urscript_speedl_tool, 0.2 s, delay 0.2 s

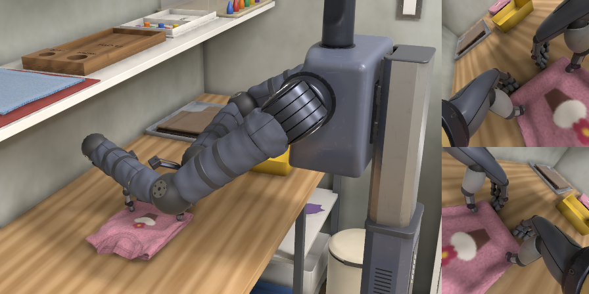R -126 775 1405, -17 98 -4, -11 3 99, 46, tips 15 16 124, 21 77 125, 4 77 125, -13 78 122, -28 80 109. L -240 773 1448, 11 99 -11, -54 -4 -84, 46, tips 15 -16 124, 21 -77 125, 4 -77 126, -13 -78 122, -28 -80 109. Base. Camera 798, -1 39 92, 100 2 0

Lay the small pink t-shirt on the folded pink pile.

speedl(in_tool([-0.002, 0.000, 0.005, 0.00, 0.00, 0.00]), a=5) # right
rq_move(134) # right
set_thumb([0.000, 0.000, 0.000]) # right
set_index([0.000, 0.000, 0.000]) # right
set_middle([0.000, 0.000, 0.000]) # right
set_ring([0.000, 0.000, 0.000]) # right
set_little([0.000, 0.000, 0.000]) # right
speedl(in_tool([0.000, 0.000, 0.000, 0.00, 0.00, 0.00]), a=5) # left
rq_move(133) # left
set_thumb([0.000, 0.000, 0.000]) # left
set_index([0.000, 0.000, 0.000]) # left
set_middle([0.000, 0.000, 0.000]) # left
set_ring([0.000, 0.000, 0.000]) # left
set_little([0.000, 0.000, 0.000]) # left
set_base([0.000, 0.000, 0.00])
